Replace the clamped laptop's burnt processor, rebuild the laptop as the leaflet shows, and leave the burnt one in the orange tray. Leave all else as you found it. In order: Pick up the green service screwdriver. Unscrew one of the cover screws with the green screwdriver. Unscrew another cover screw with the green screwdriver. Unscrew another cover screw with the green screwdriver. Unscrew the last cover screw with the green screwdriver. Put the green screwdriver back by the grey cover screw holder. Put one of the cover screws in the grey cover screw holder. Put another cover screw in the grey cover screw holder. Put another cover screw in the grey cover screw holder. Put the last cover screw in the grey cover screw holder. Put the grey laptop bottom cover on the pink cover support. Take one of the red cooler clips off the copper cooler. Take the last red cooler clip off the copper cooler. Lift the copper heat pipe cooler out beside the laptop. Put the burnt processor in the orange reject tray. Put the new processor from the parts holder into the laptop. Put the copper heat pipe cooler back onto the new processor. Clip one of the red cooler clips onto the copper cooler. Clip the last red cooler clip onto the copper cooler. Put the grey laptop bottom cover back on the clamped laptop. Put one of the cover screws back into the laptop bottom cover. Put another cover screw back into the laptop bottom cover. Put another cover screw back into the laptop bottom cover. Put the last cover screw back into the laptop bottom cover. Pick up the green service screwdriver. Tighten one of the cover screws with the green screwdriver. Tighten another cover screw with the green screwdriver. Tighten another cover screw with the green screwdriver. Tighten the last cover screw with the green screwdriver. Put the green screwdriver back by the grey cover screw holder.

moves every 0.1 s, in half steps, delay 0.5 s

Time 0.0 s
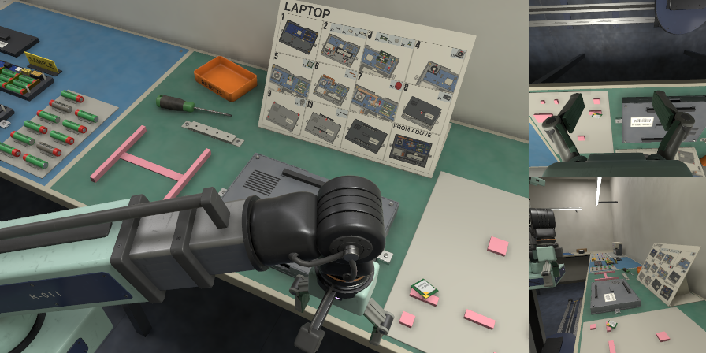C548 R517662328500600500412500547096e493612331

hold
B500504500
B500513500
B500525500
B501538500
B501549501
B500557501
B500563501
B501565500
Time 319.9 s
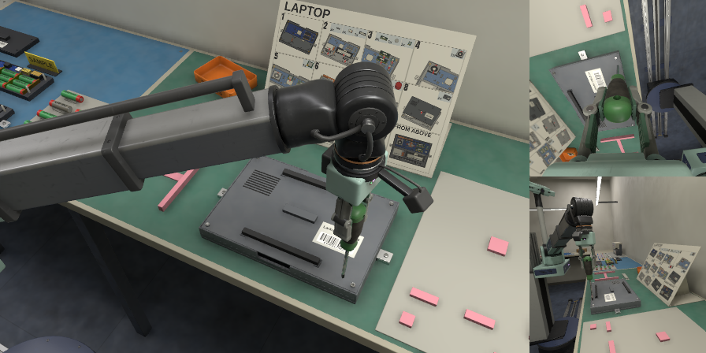C548 R526652362500600500437500422031e501601363

hold
R499498502
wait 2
R504508500499504502500
R509514499499514502500
R510514498499554502500
R505508498500600500500
R499506497501638498500
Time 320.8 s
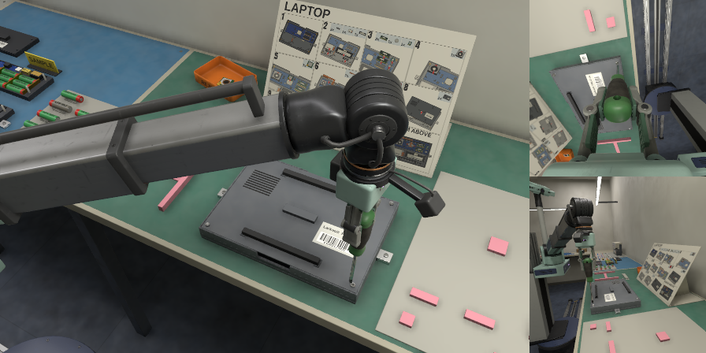C548 R528652361501600500440500420031e503601362

R497506497501656498500
R496506498501664498500
R496506500500668500500
R497506503500668500500
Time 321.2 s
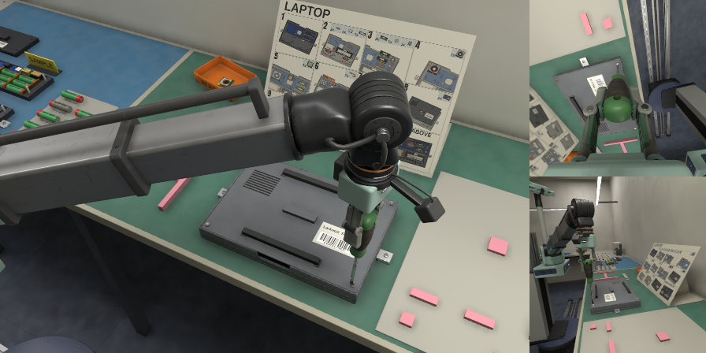C548 R528654361499600500429499430031e504602362

R497506503500668500500
R498506506500668500500
R496500505500668500500
R498500506500668500500
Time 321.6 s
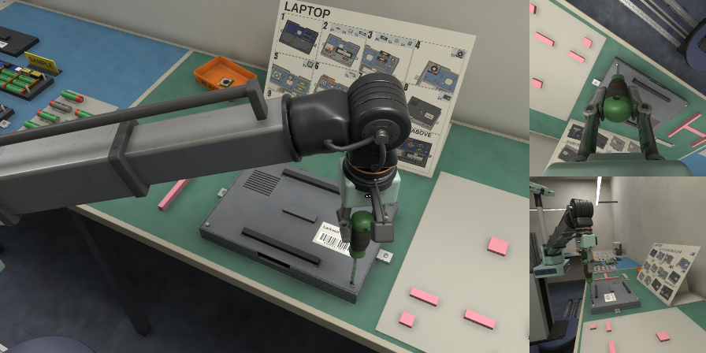C548 R528654360500600500400500503031e504602362

R500500506502668501500
R500500506502668501500
R502500505502668501500
R502500505502668501500
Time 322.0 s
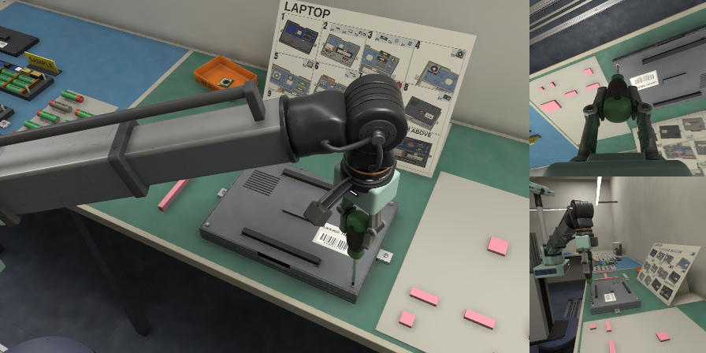C548 R527654361500600500440500580031e503603362

R502500505502668501500
R503500503502668501500
R505500504502668501500
R506500502502668501500
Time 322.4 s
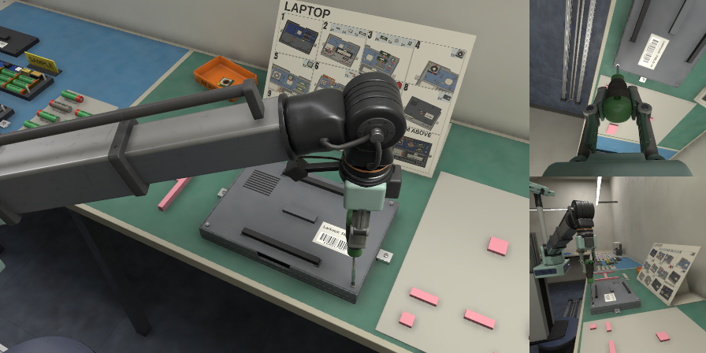C548 R527654362500600500525500597031e503603363

R504500500502668501500
R504500500502668501500
R503498497502660501500
R503492499502618501500
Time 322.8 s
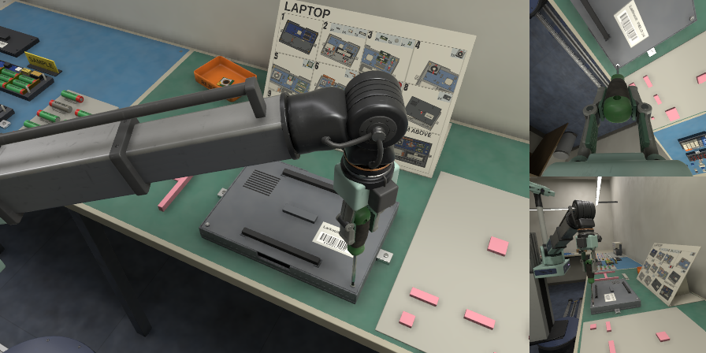C548 R528654362500600499591500541031e503603364

R500488500502562501500
R499486502500480500500
R497492501500412500500
R497496501500366500500
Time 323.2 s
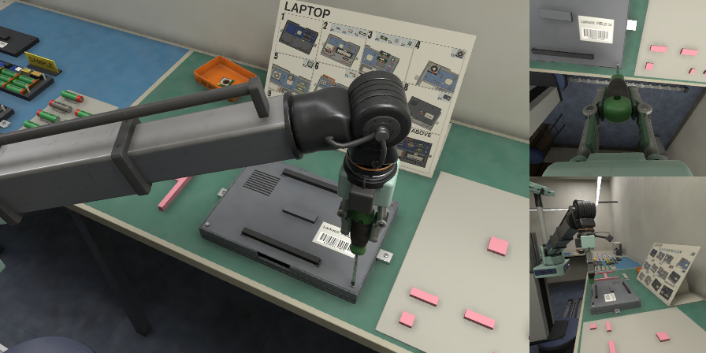C548 R529654362500600500589500455031e504603364

R495498502500346500500
R496498500500338500500
R494500500500334500500
R494500498500332500500
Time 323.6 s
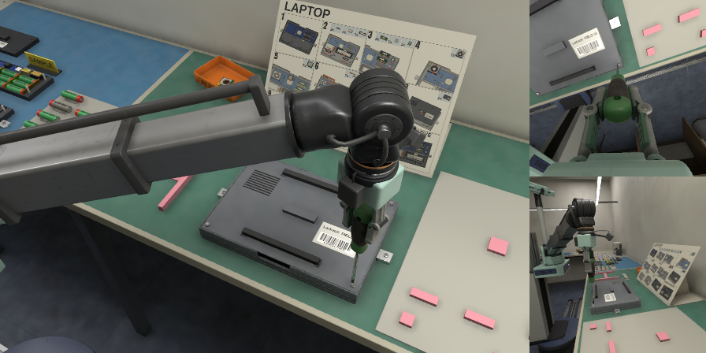C548 R529653362500600500573500431031e505602363

R494500498500332500500
R497498497500334500500
R497498497500334500500
R498500495500332500500
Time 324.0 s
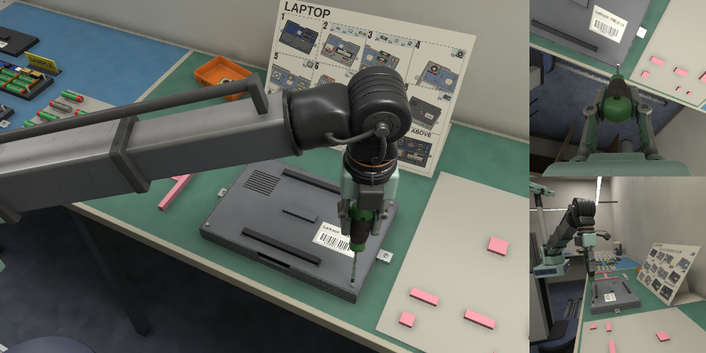C548 R528653363500600500600500494031e504602364

R498500495500332500500
R500500496500332500500
R502500494500332500500
R502500494500332500500
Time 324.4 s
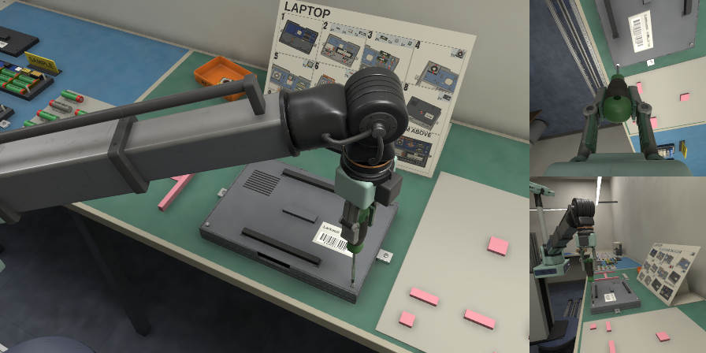C548 R527653362500600500559500581031e503602364

R504500495500332500500
R503498497500332500500
R505498498500332500500
R504498500500332500500
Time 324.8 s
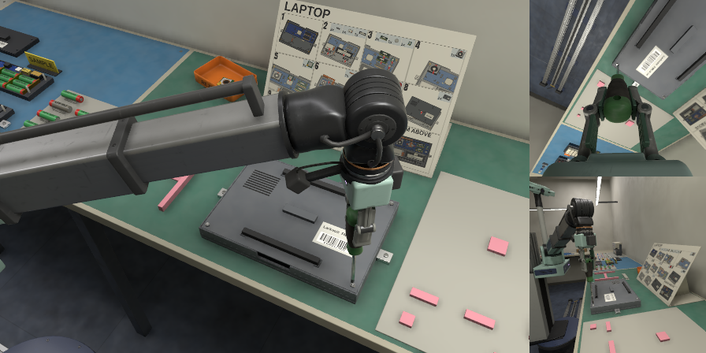C548 R527653361500600500485500599031e503602363

R504500500500332500500
R506500502500332500500
R506500502500340500500
R504506502500382500500
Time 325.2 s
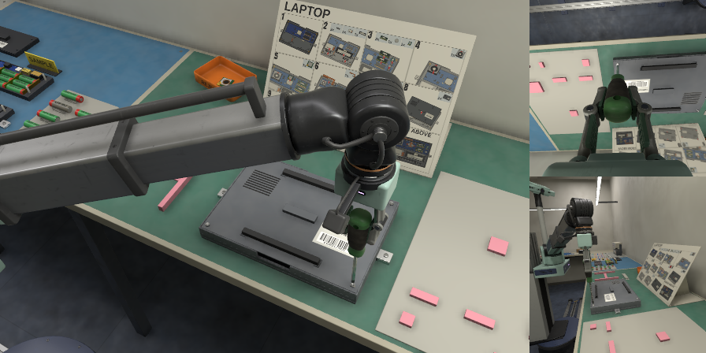C548 R528653361500600500408500540031e503602362

R502512501500438500500
R498512499500520500500
R496508498500588500500
R496502498500634500500
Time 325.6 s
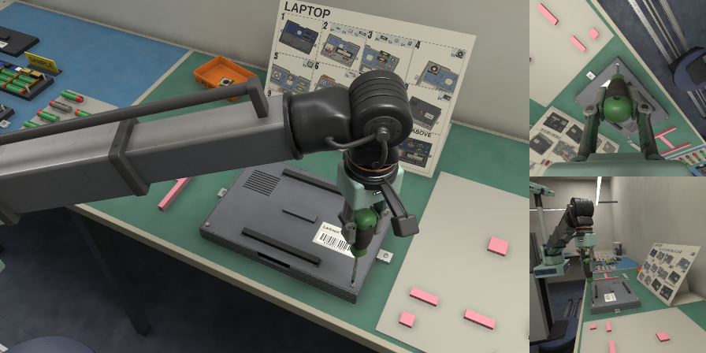C548 R529653361500600500412500453031e504602362

R494502498500656500500
R496502500500662500500
R496502500502666501500
R495502502502666501500
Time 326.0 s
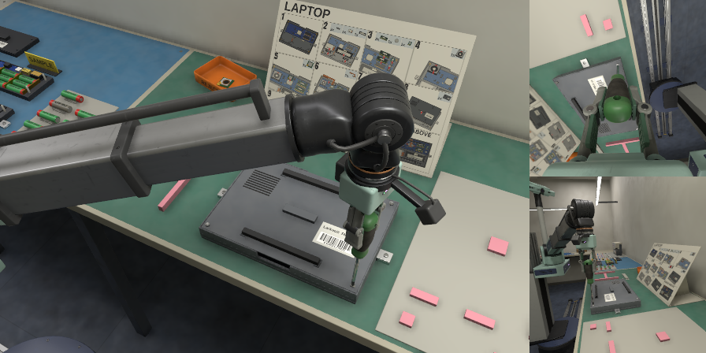C548 R529654361500600500432500427031e505603362

R495502502502668501500
R496502505502668501500
R498502506502668501500
R498500506502668501500
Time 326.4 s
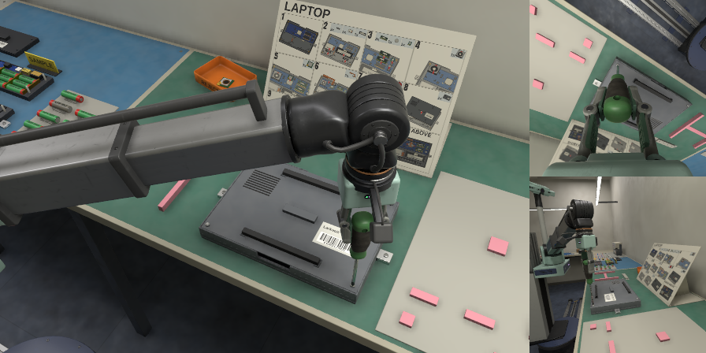C548 R528654361500600500400501504031e504603362

R500500506502668501500
R500500506502668501500
R501500507502668501500
R502500505502668501500
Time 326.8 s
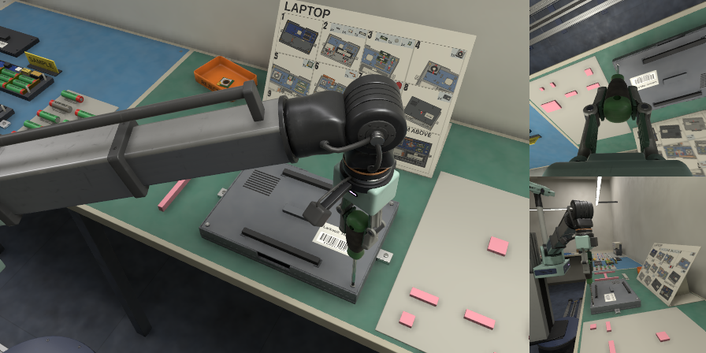C548 R527654361501600500432500573031e503603362

R504500506502668501500
R505500504502668501500
R506500502502668501500
R504500502503668499500
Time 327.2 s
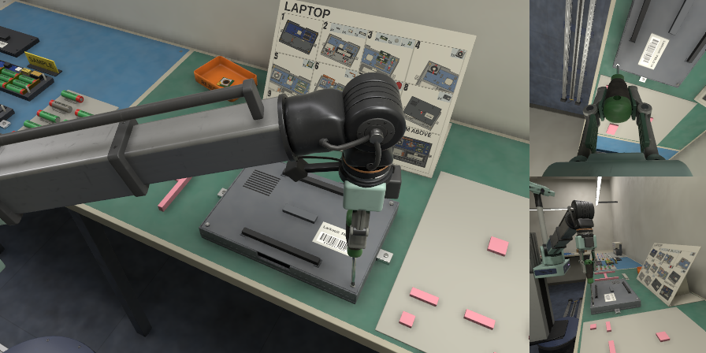C548 R527655362500600500514500599031e503603363

R504500500501668498500
R504500500501668498500
R505500498500660500500
R503500497502618501500
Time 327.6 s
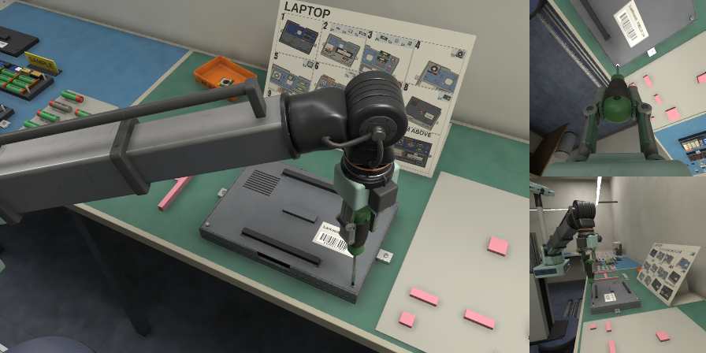C548 R528655362500600499586500551031e503603364

hold
R500500500
R499500502500510500500
hold
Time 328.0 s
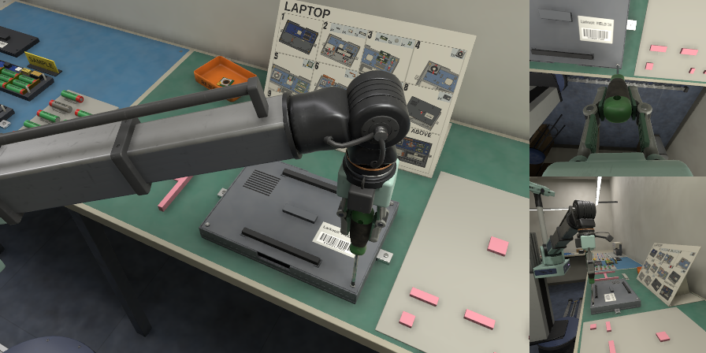C548 R529655362500600499589500454031e504603364

hold
R500500500
hold
R500496500
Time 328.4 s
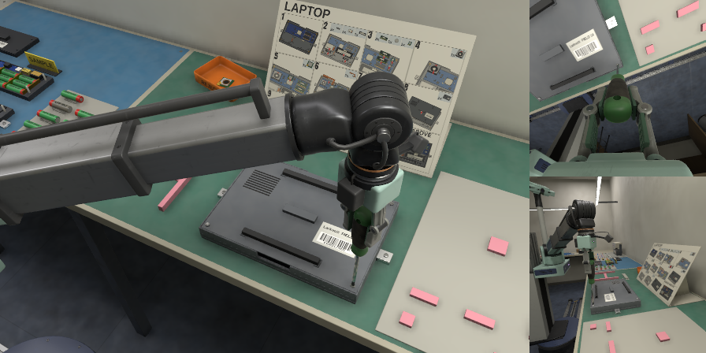C548 R529655362500600500564500423031e505603363

R500490500502492501500
R499490502502450501500
R497492501502402501500
R497496503500364500500
R495498502500344500500
R495498502500336500500
R494500500500334500500
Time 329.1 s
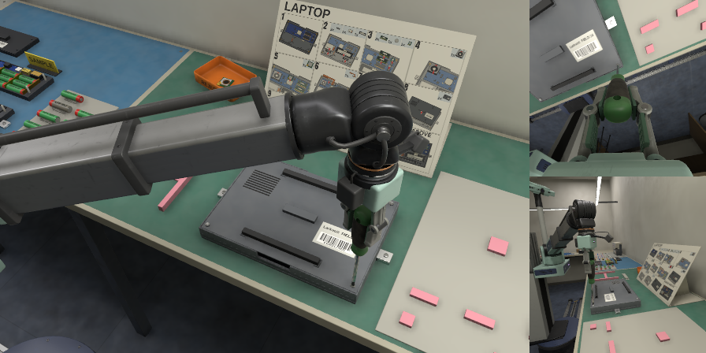C548 R529654362500600500564500423031e505603364

R494500498500334500500
R494500498500334500500
R495500496500332500500
R497500497500332500500
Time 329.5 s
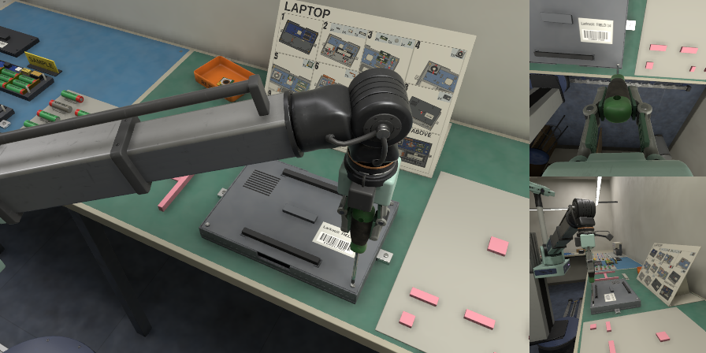C548 R529653362500600500592500462031e504602364

R498500495500332500500
R500498496500332500500
R500498494500332500500
R500498494500332500500
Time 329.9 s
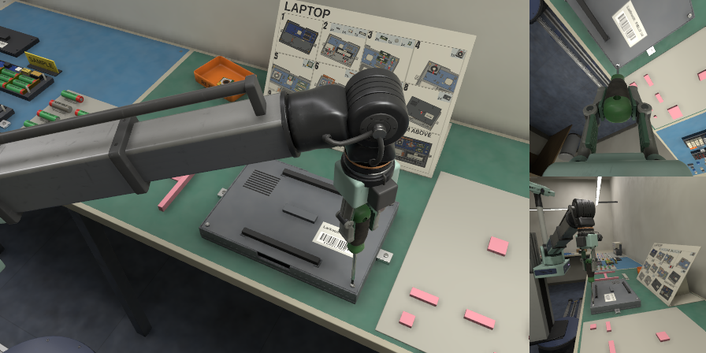C548 R528653362500600500582500557031e503602364

R502500494500332500500
R503500497500332500500
R505500498500332500500
R505500498500332500500
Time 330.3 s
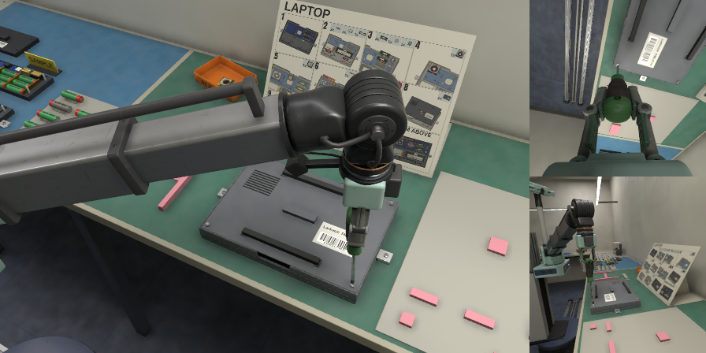C548 R527653362500600500507500600031e503602363

R505500498500332500500
R504500500500332500500
R504500502500332500500
R504500502500342500500
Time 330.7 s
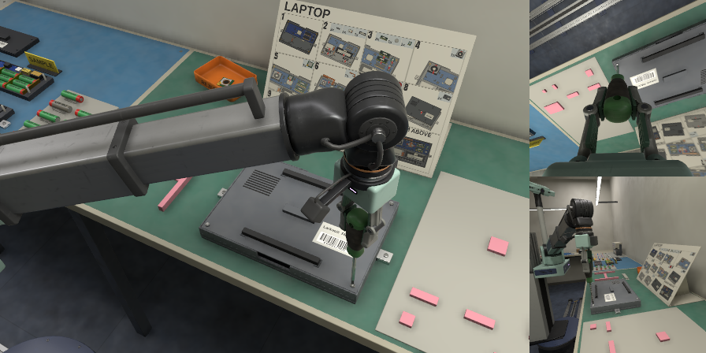C548 R527653361500600500427500568031e503602362

R504506502500382500500
R502510501500438500500
R500510500500518500500
R498508499500588500500
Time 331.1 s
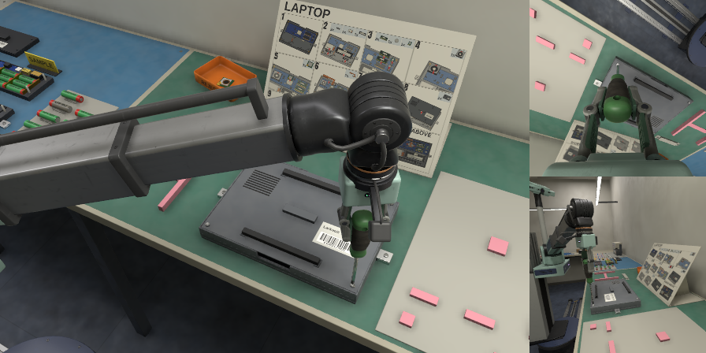C548 R528653361500600500401500485031e504602362

R494504498500634500500
R494504498500656500500
R494504500500664500500
R496504500502666501500
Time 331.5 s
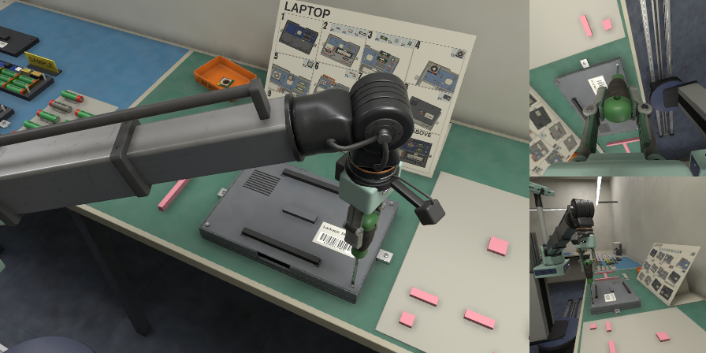C548 R529654361500600500433500425031e505603362

R495504502502668501500
R497504503502668501500
R496504505502668501500
R498504506501668503500
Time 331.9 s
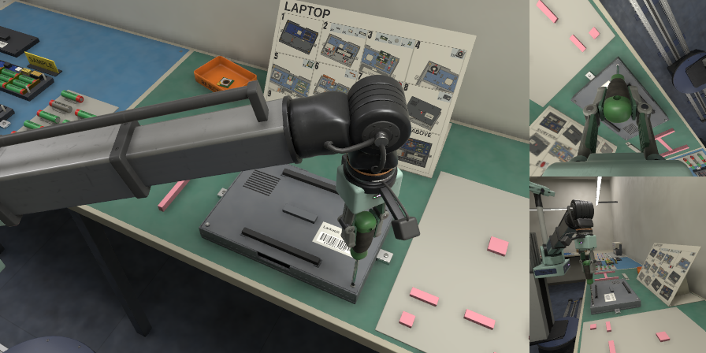C548 R528655361500600500404500471031e504603362

R498504506502668501500
R500504506502670501500
R500504506502670501500
R501504507502668501500
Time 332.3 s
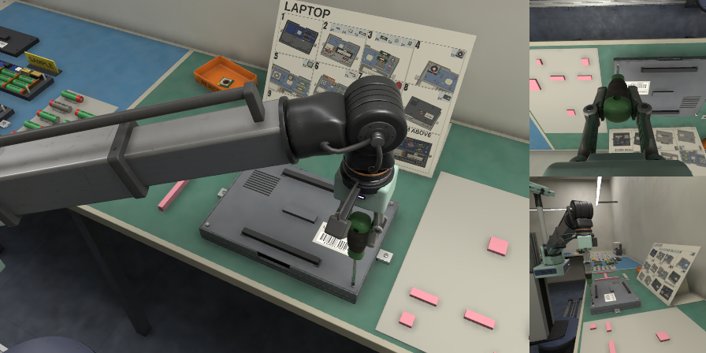C548 R528655361501600500417501556031e503603362

R504504506502668501500
R504504506502668501500
R505504504502668501500
R506504502502668501500
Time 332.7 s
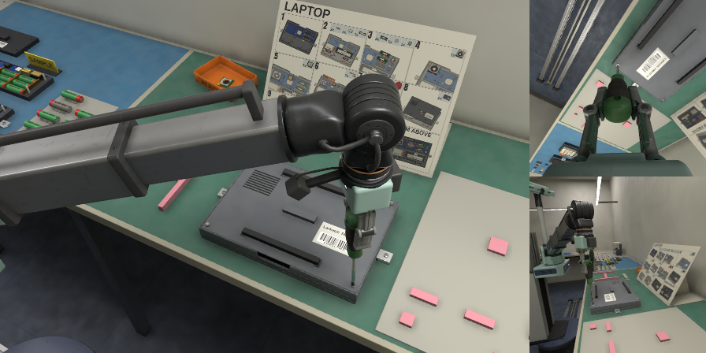C548 R527655361501600500491500600031e503603363

R506504502502668501500
R506504500502670501500
R504504500500670500500
R505504498500662500500
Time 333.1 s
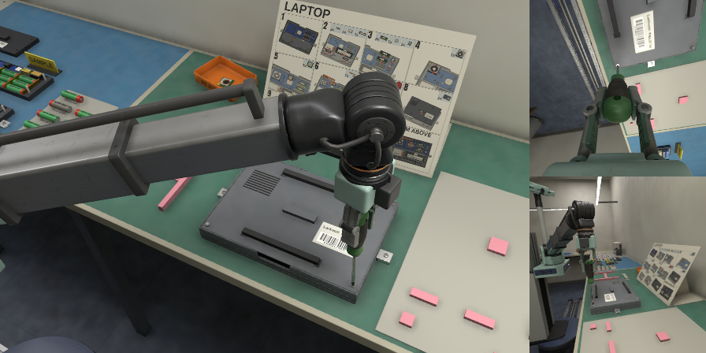C548 R527655362501600499564500577031e503603364

R503498499500618500500
R503492499500562500500
R499490502500482500500
R497492503500414500500
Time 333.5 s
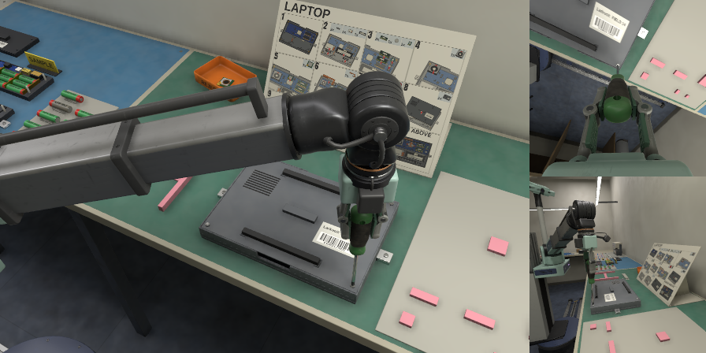C548 R528655362500600500599500487031e504603364

R495496502500366500500
R495498502500344500500
R496498500500336500500
R496498500500334500500
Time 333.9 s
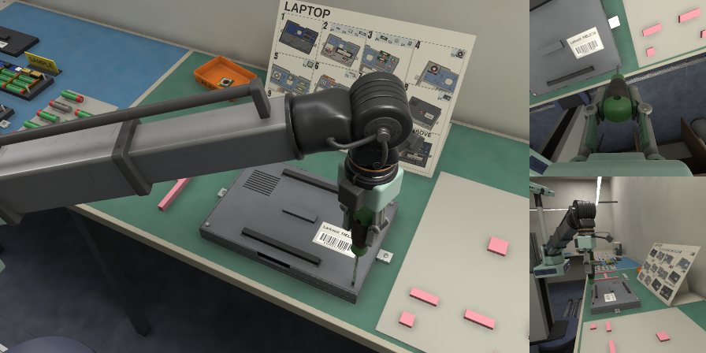C548 R529655362500600500568500426031e505603364

R496500498500334500500
R494500498500334500500
R495500496500332500500
R495500496500332500500
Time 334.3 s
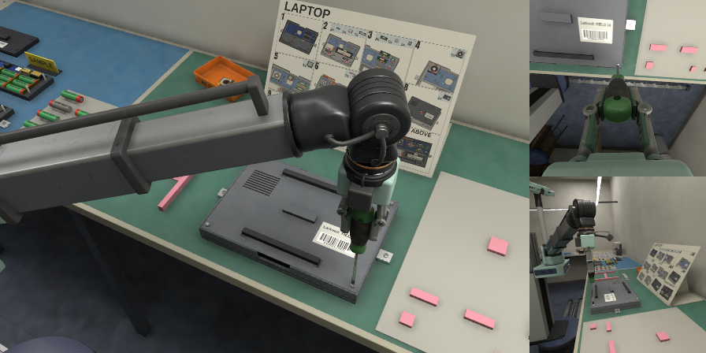C548 R528654362500600500596500472031e504602364

R498500495499332502500
R500500496499332502500
R500500494500332500500
R502498494500332500500
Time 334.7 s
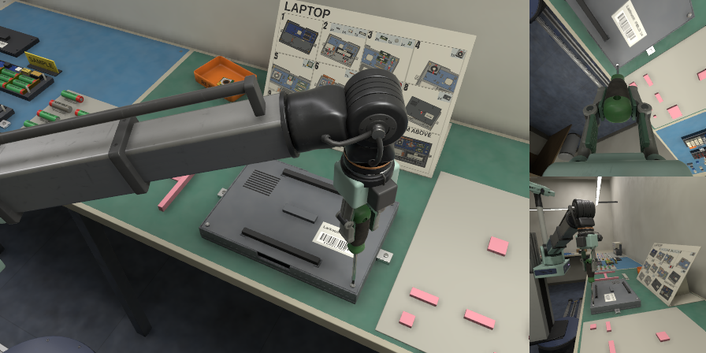C548 R528654362500600500582500557031e503602364

R502498494500332500500
R503498497500332500500
R503500497500332500500
R503500497500332500500
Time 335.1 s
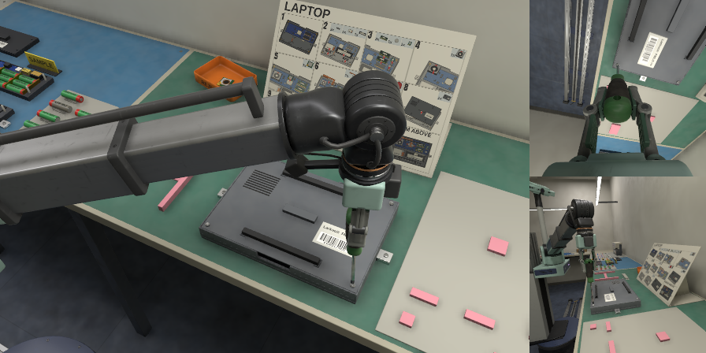C548 R527654362500600500507500600031e503602363

R505500498500332500500
R504500500500332500500
R506500502500334500500
R506500502500342500500
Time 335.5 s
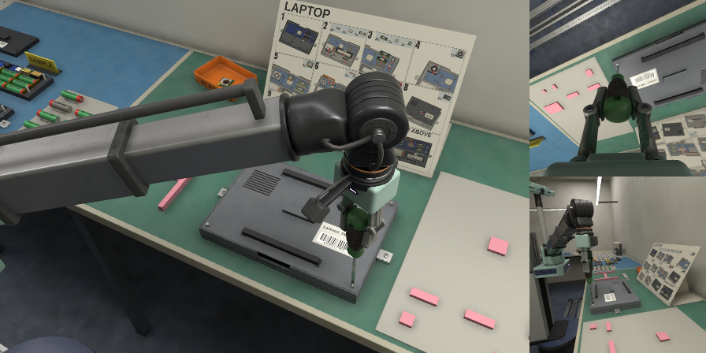C548 R528654361500600500435500576031e503602362

R504500502500382500500
R502500501500430500500
hold
hold
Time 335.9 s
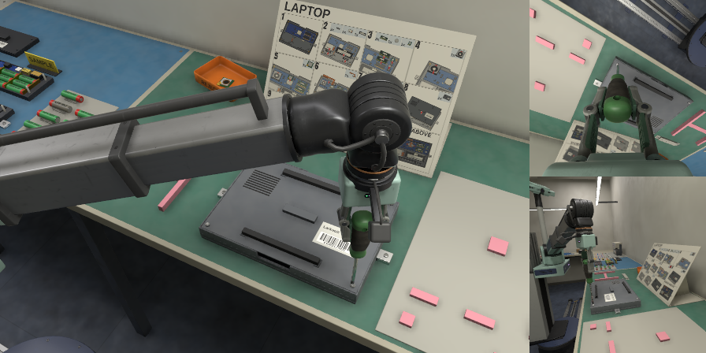C548 R528654361500600500401500485031e504602362

hold
hold
R500504500
R500510500500510500500
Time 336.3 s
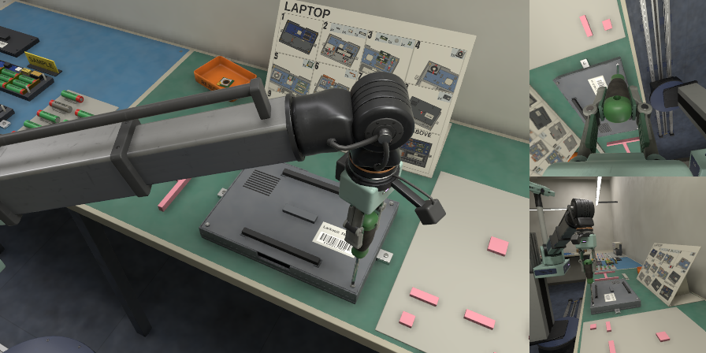C548 R529654361500600500434500425031e505602362

R498510499500552500500
R497506497500600500500
R494502498500638500500
R494504498500656500500
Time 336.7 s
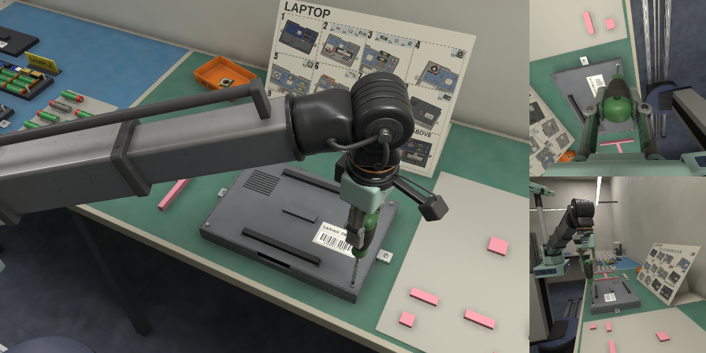C548 R529654361500600500437500422031e505602362

R496504500500664500500
R496504500500666500500
R495504502500668500500
R497504503500668500500
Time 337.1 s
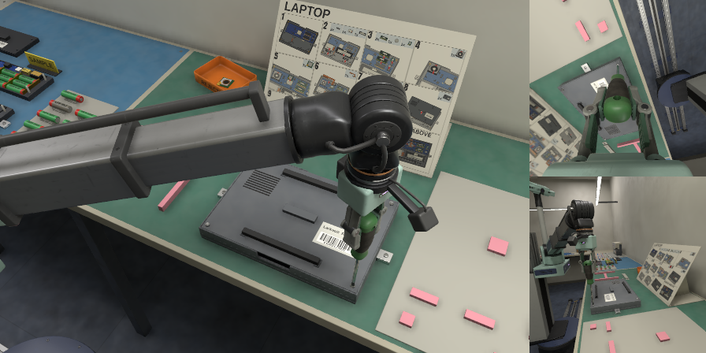C548 R529655361500600500417500444031e504603362

R497504503502668501500
R498504504502668501500
R498504506502668501500
R500504506501668503500
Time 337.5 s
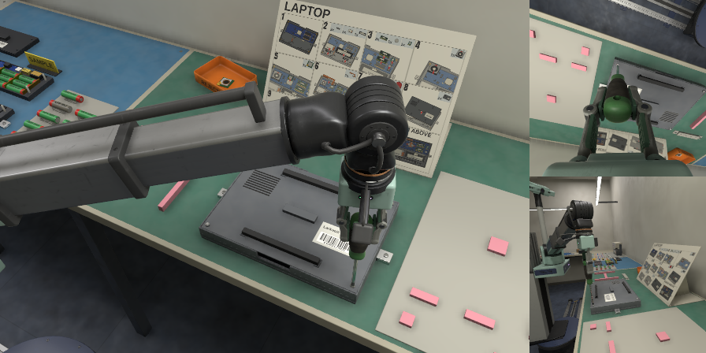C548 R528655361501600500404501527031e503603362

R501504507499666502500
R502504505502666501500
R502504505502668501500
R503504503502668501500
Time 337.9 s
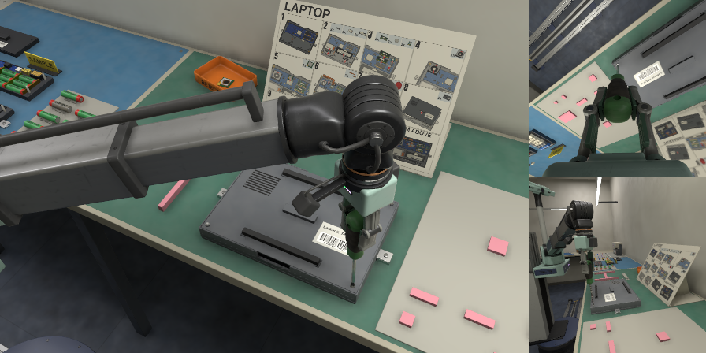C548 R527655361501600500461500592031e503604362

R505504504502668501500
R505504504500668500500
R506504502500668500500
R506504500502668501500
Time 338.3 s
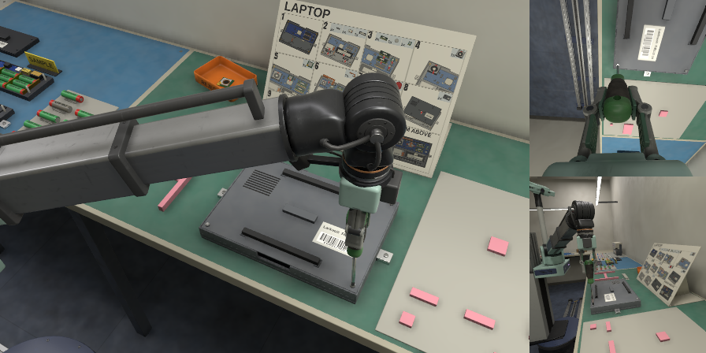C548 R527655362500600500547500588031e503604363

R507504499502668501500
R505502498502660501500
R503498499500618500500
R502492501500562500500
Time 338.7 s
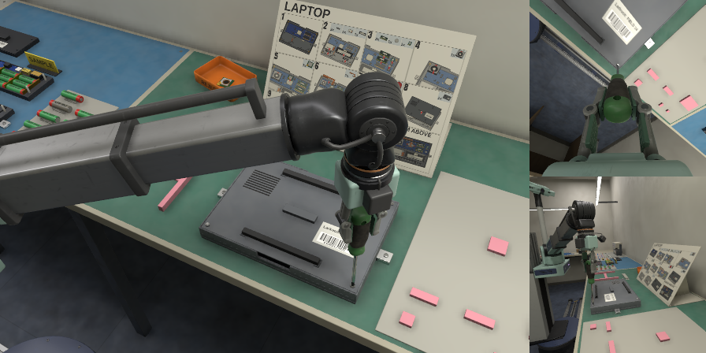C548 R528655362500600500598500518031e503604364

R499490502500480500500
R498490504500412500500
R497496503500366500500
R495498502500344500500
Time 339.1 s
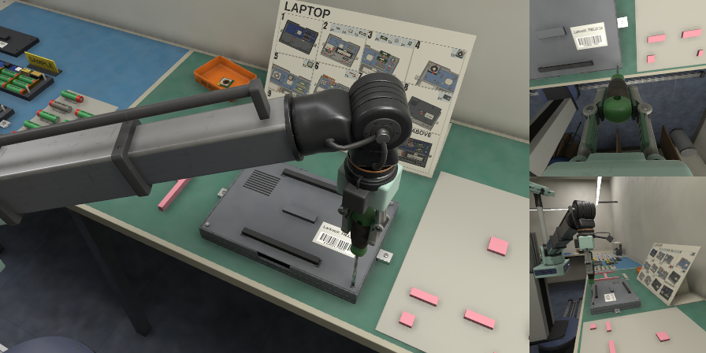C548 R529655362500600500577500436031e505604363

R496500500500338500500
R494498500500334500500
R494500498500334500500
R494500498500332500500
